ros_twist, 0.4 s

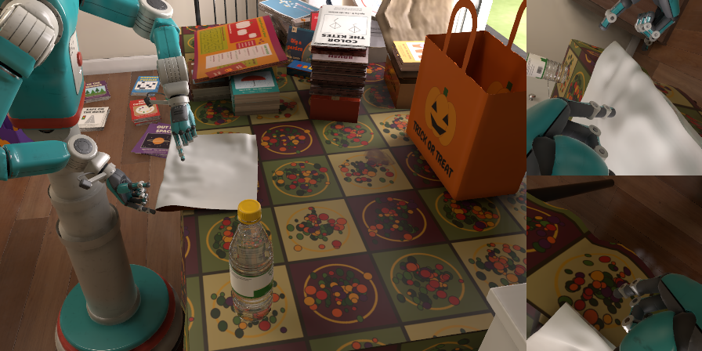R 209 -243 792, 91 -41 0, 0 0 -100, 42, tips 10 -4 82, 10 67 83, 4 29 49, -6 27 44, -14 25 39. L 289 -123 824, 16 -3 -99, 7 100 -2, 43, tips 9 7 81, 14 -69 82, 4 -23 48, -6 -23 42, -13 -23 39. Camera 326 -1000 1432, 12 77 -63, 99 -16 -1

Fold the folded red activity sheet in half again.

right_twist: {linear: {x: 0.061, y: -0.031, z: -0.001}, angular: {x: 0.00, y: 0.00, z: -0.02}}
right_gripper: {position: 0.031}
right_thumb: {thumb_x: 0.000, thumb_y: 0.008, thumb_z: 0.000}
right_index: {index_x: 0.000, index_y: -0.014, index_z: 0.001}
right_middle: {middle_x: 0.000, middle_y: 0.000, middle_z: 0.000}
right_ring: {ring_x: 0.000, ring_y: 0.000, ring_z: 0.000}
right_little: {little_x: 0.000, little_y: 0.000, little_z: 0.000}
left_twist: {linear: {x: 0.000, y: 0.000, z: 0.000}, angular: {x: 0.00, y: 0.00, z: 0.00}}
left_gripper: {position: 0.045}
left_thumb: {thumb_x: 0.000, thumb_y: 0.005, thumb_z: -0.002}
left_index: {index_x: 0.000, index_y: 0.000, index_z: 0.000}
left_middle: {middle_x: 0.000, middle_y: 0.000, middle_z: 0.000}
left_ring: {ring_x: 0.000, ring_y: 0.000, ring_z: 0.000}
left_little: {little_x: 0.000, little_y: 0.000, little_z: 0.000}
